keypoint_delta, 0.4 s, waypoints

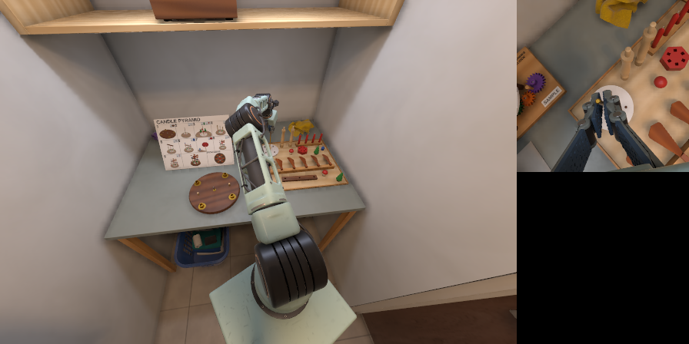R 77 610 890, 20 87 46, 91 1 -41, 5. Base. Camera 789, 0 74 67, 100 0 0

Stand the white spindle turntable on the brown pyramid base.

R496486496504500498496500502
